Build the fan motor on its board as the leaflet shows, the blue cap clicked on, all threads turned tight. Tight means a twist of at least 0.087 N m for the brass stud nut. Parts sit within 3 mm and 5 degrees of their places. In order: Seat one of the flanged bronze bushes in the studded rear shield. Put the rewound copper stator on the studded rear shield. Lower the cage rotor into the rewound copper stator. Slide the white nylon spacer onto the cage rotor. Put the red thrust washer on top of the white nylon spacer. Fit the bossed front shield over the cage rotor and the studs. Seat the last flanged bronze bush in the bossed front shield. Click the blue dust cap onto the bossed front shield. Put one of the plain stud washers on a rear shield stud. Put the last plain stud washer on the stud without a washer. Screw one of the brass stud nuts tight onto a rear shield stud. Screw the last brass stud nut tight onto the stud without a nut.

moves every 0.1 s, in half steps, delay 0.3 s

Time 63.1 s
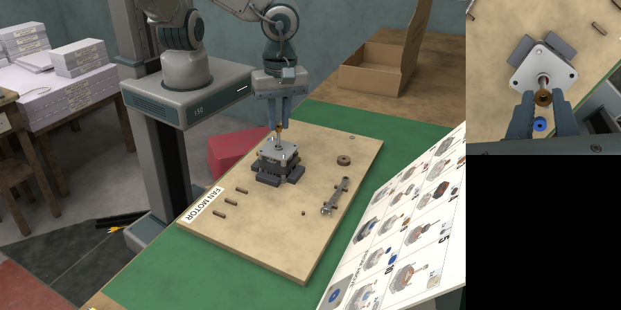C533 R521601428499600500401499484018e444502448

R500534500e505518484
R500526500e502516486
R500516500
hold
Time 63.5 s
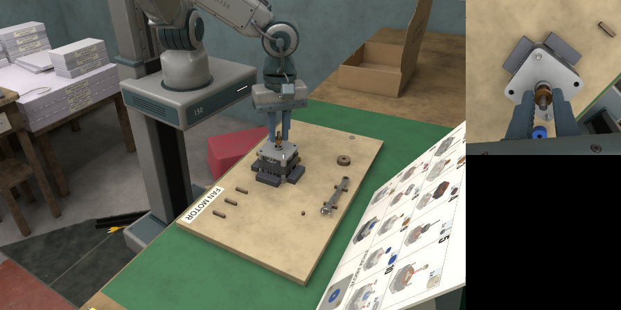C533 R521609428499600500401499484018e446505445

hold
R498506501500500500510
R498506501500500500506
hold
